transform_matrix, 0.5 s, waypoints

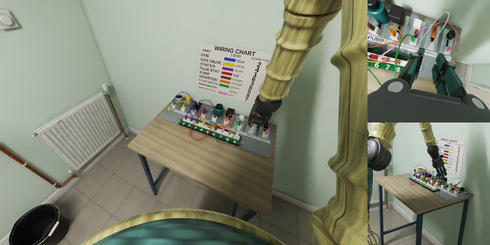R 686 -353 169, 45 -24 -86, -45 -89 1, 30. Base. Camera 132 2 684, 72 2 -69, 3 -100 0
matrix: 0.767 -0.454 0.454 0.686 -0.388 -0.891 -0.236 -0.353 0.512 0.005 -0.859 0.169; gripper: 0.030
base: 0.000 0.000 0.000

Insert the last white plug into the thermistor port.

matrix: 0.741 -0.470 0.479 0.683 -0.388 -0.883 -0.265 -0.321 0.548 0.010 -0.837 0.187; gripper: 0.040
